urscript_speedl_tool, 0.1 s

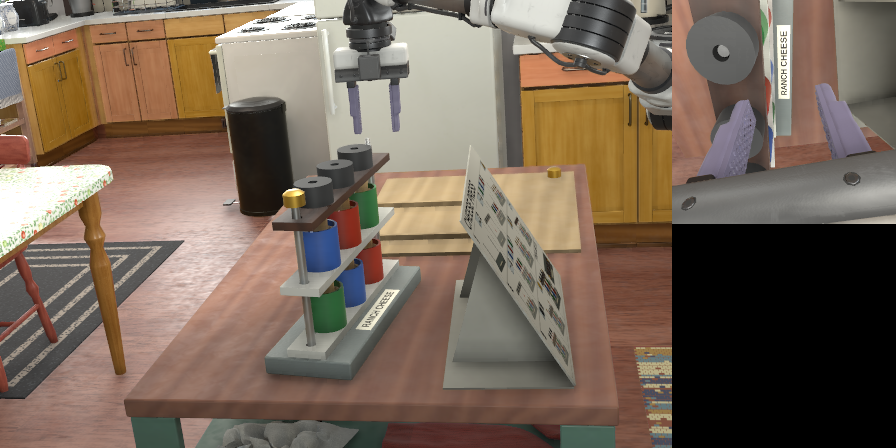R 31 327 1459, -1 100 -1, 99 1 -13, 48. Base. Camera 1501, -3 31 95, 99 10 0

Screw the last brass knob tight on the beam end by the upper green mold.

speedl(in_tool([0.261, 0.103, 0.058, 0.03, -0.01, 0.48]), a=5)
rq_move(143)
set_base([0.000, 0.000, 0.00])
